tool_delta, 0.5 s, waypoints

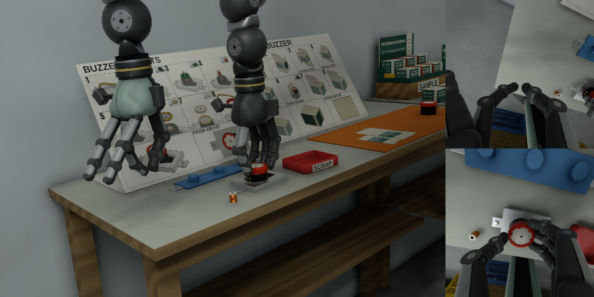R 41 272 917, -1 100 0, 56 0 83, 42, tips 0 -28 144, 23 22 146, 0 32 147, -23 22 146. L -146 213 766, 1 100 0, 58 -1 81, 4, tips 0 12 145, 23 -103 129, 0 -10 147, -23 -103 129. Base. Camera 318, -2 25 97, 100 9 0

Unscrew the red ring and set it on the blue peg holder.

R497502500501500379485t500513497i500498499m500483496r500497499 L500501501500500500501t500500500i500500499m500500500r500500499 B500500500
